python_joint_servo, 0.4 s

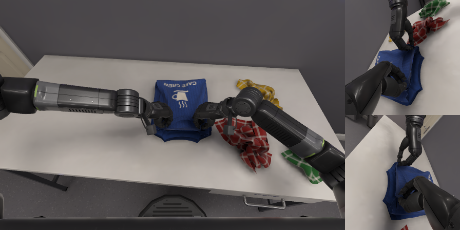R joints 33 43 -47 112 62 -65 -14, 400 -121 922, 0 -1 -100, 46 89 -1, 0, tips 15 44 122, 21 57 125, 4 57 124, -12 53 122, -27 55 109. L joints 84 36 -111 111 51 -36 39, 404 36 925, 0 0 -100, -57 82 0, 0, tips 15 -44 122, 21 -58 125, 4 -54 124, -12 -52 122, -28 -54 109. Torso joints 392. Base. Head 0 54. Camera 65 -1 1474, 58 0 -81, 0 -100 0
right.servo_j([0.584, 0.755, -0.818, 1.952, 1.086, -1.136, -0.249])
right.gripper.move(0.000)
right.move_thumb(0.015, 0.044, 0.122)
right.move_index(0.021, 0.057, 0.125)
right.move_middle(0.004, 0.057, 0.124)
right.move_ring(-0.012, 0.053, 0.122)
right.move_little(-0.027, 0.055, 0.109)
left.servo_j([1.458, 0.633, -1.945, 1.943, 0.892, -0.634, 0.681])
left.gripper.move(0.000)
left.move_thumb(0.015, -0.044, 0.122)
left.move_index(0.021, -0.058, 0.125)
left.move_middle(0.004, -0.054, 0.124)
left.move_ring(-0.012, -0.052, 0.122)
left.move_little(-0.028, -0.054, 0.109)
torso.move(0.392)
base.move(0.000, 0.000, 0.000)
head.move(-0.001, 0.950)

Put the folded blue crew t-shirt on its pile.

right.servo_j([0.558, 0.757, -0.826, 1.947, 1.070, -1.110, -0.260])
right.move_thumb(0.016, 0.048, 0.121)
right.move_index(0.020, 0.052, 0.123)
right.move_middle(0.004, 0.056, 0.123)
left.servo_j([1.428, 0.632, -1.943, 1.939, 0.853, -0.632, 0.695])
left.move_thumb(0.016, -0.050, 0.120)
left.move_index(0.021, -0.051, 0.123)
